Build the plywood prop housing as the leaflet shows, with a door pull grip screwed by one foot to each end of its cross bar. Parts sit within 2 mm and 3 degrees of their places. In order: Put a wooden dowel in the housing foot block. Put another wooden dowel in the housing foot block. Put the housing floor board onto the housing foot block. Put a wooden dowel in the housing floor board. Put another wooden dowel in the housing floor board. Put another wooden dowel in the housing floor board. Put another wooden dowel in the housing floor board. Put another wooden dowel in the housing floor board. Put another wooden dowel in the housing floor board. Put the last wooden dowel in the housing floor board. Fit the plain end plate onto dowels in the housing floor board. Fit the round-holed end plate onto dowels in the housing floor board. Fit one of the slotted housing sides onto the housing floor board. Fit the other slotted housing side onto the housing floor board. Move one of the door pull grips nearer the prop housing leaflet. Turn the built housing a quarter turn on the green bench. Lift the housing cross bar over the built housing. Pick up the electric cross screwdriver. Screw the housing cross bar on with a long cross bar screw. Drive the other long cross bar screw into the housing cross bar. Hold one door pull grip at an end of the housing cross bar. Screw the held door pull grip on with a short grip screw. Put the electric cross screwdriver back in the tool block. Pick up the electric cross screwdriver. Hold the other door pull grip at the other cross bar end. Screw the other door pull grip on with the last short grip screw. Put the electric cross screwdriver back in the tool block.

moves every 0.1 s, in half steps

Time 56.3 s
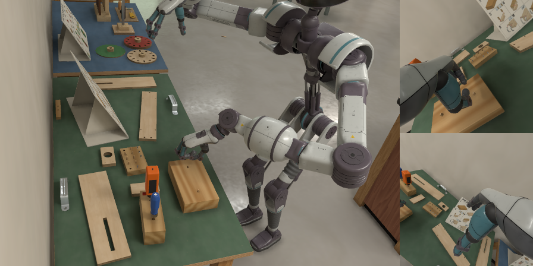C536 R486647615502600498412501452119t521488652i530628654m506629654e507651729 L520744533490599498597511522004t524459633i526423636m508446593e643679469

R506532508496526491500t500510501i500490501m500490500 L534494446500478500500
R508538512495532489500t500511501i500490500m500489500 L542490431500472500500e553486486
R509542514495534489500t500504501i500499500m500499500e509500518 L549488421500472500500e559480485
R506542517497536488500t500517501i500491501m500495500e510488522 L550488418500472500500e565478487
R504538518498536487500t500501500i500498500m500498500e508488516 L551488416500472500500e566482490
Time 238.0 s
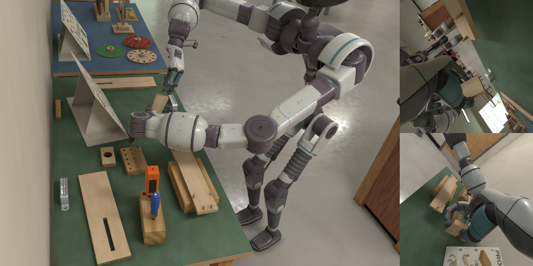C536 R490699597468593484521490403044t521526653i529589655m506590654e516643743 L482723590478508597407469482050t522478653i530409655m506407654e578692517

R491538486
R487550486
R486548489
R488536494
R494524496
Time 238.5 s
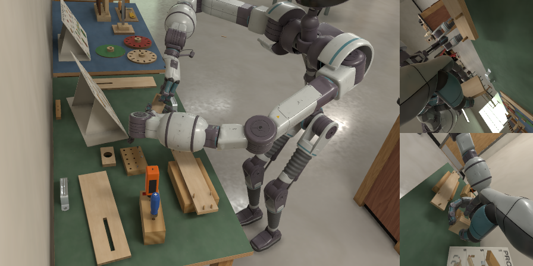C536 R487710594469594485520491403044t521526653i529589655m506590654e513646739 L482723590478508597407469482050t522478653i530409655m506407654e578692517

R495512498e497498493 Lt501476495i499516497m501510498
R497508499
hold
hold
Rt500502500i500497500m500499500
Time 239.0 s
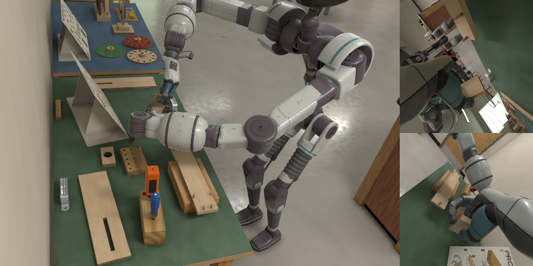C536 R487711594468594485520491403044t521526653i529589655m506590654e513646739 L482723590478508597407469482050t522478653i530409655m506407655e578692517

Rt500505500i500493500m500495500
hold
Rt500505500i500493500m500495500
Rt500504500i500493500m500495500
Rt500504500i500493499m500495500
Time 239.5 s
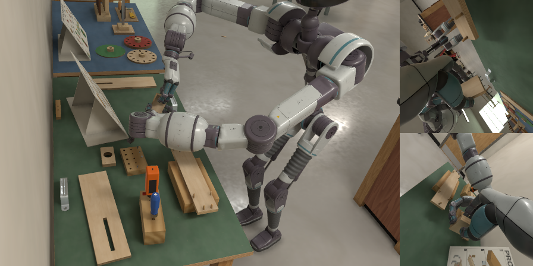C536 R487711594468594485520491403030t522531653i529580655m506584654e513646739 L482723590478508597407469482050t522478653i530409655m506407655e578692517

Rt500504500i501493499m500495500
Rt500504500i501494500m500495500
Rt500504500i501500500m500495500
Rt500505500i500501500m500495500
Rt500505500m500495500
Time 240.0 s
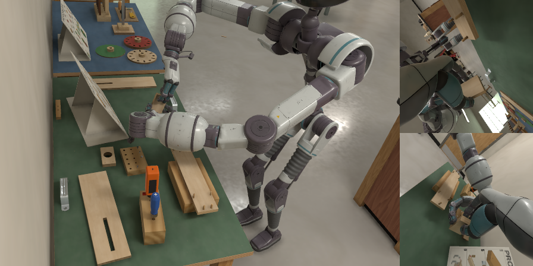C536 R487711594468594485520491403017t522538653i530576655m506576655e513646739 L482723590478508597407469482050t522478653i530409655m506407655e578692517

Rt500505500m500495500
Rt500501500i500499500m500499500
Rt500508497i499494498m500497498
Rt501516495i499489497m500495497
Rt502521493i499487495m500493496
hold
Ri500487496m500492497
Ri500488496
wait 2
Lt500482497i500512498m500507498
Lt500494499i500504499m500502499
Lt500501500i500499500m500499500
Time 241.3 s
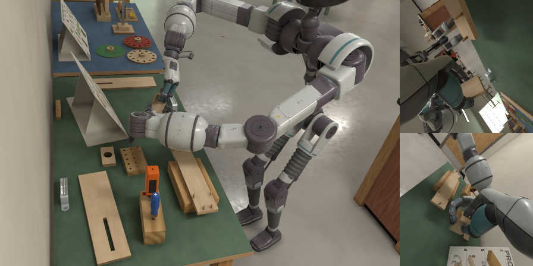C536 R487711594468594485521491403012t521541653i530574654m505574654e513646739 L482723590479508597407469482051t522479653i530408655m506407655e578692517

hold
Li500499500m500499500
Lt500501500i500499500m500499500
Lt500502500i500497500m500497500
Lt500506500i500492500m500494500
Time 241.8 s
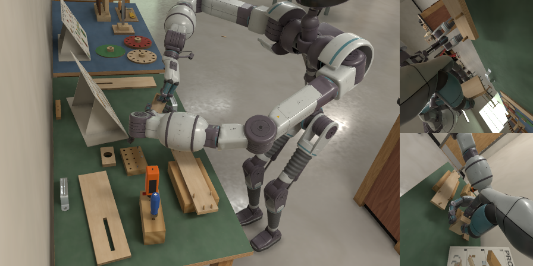C536 R487711594468594485520491403012t522541653i530574654m505574654e513646739 L482723590478508597407469482057t522482653i530405655m506404655e578692517

Lt500506500i500492500m500493500
Lt500504500
Lt500501500i500498500
hold
L500500496
L505498478
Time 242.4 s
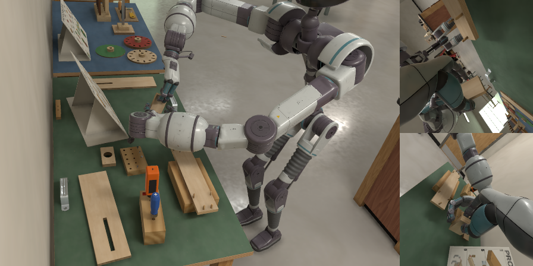C536 R487711594468594485520491403012t522541653i530574654m505574654e513646739 L482723589479508597407469482068t521486653i530398655m506398655e578692517

R502500499502500499500 L510496455t500498500i500502500m500502500
R510498493504498494500 L514492438494504501500t500494500i500505500m500506500
R523496487508494485500 L517492430484508503500t500491500i500508500m500509500
R540492476513490476500 L519494438476512505500t500490500i500506500m500506500e504454467
R555490471516488473500 L523502451469514506500t500496500i500505500m500506500
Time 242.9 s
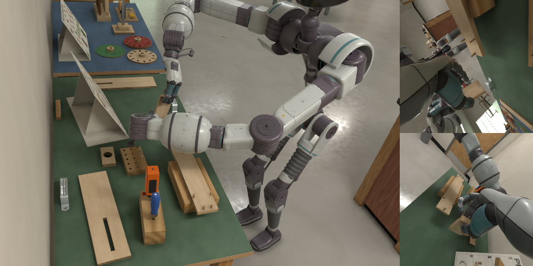C536 R493710591481598490525495403012t522541653i529574654m505574654e510645734 L487723574484520597407465491051t522477654i530405655m506406655e580686510

R560490469518488469500 L528504456466516508500t500497500i500505500m500504500e504446467
R557494470518488469500 L532506456466518508500t500500499i500502499m500502499e507432463
R537516480513492476500 L537508451466518508500t500491499i500507499m500504499e509416458
R515540490506496486500t501520494 L538512451466516508500t500498500i500501500m500501500e512422461
R502542499 L538510446464516508500t500495500i500504500m500502500e515420462
